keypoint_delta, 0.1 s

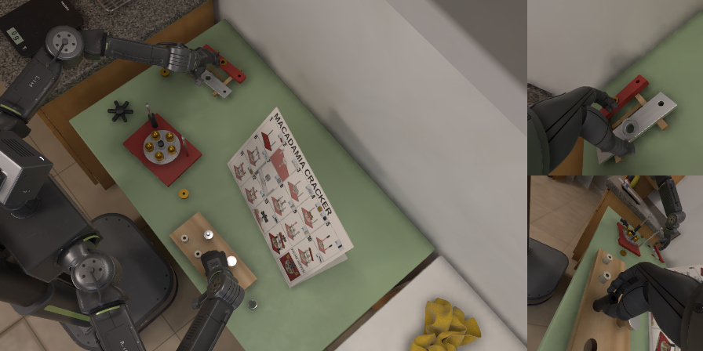R -80 1475 238, 0 100 0, -36 -1 93, 16, tips 13 24 105, 20 52 105, 5 52 105, -8 34 56, -18 33 50. L -111 1494 859, 0 100 0, -67 0 -75, 64, tips 13 -1 105, 19 -77 106, 5 -78 105, -9 -34 55, -18 -33 50. Base. Camera 1550, 4 94 33, 100 -4 0

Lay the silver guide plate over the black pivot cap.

R500500500494500515506500485t500502500i500495500m500498500r500500500l500500500 L500500500497500497503500503t500500500i500500500m500500500r500500500l500500500 B500500500
